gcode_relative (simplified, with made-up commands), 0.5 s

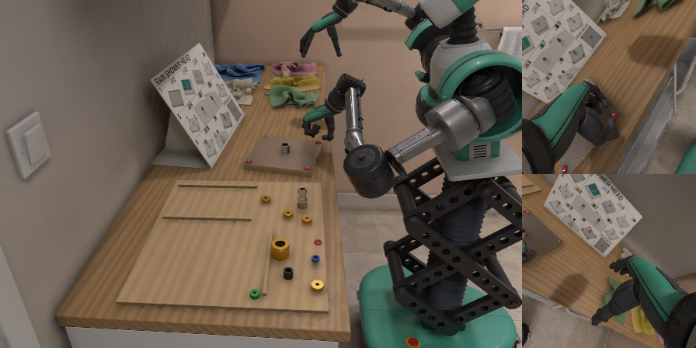R 400 -328 239, 0 0 -100, 100 0 0, 96, tips 15 -12 123, 21 106 124, 4 106 125, -13 107 122, -28 104 102. L 407 -91 31, 0 -1 -100, -87 49 0, 13, tips 18 -27 106, 17 -66 108, 7 -44 72, -10 -40 63, -22 -40 57. Base. Camera 446 1185 625, 10 -87 -49, -100 -10 -3

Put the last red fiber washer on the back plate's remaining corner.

T2 G91 G1 X10.4 Y21.1 Z22.1 A0.0 B0.0 C0.0 S12.9
T2 M100 (index) 0.0 -1.1 0.0
T2 M100 (ring) 0.1 -0.3 1.6
T2 M100 (little) -0.3 0.1 0.9
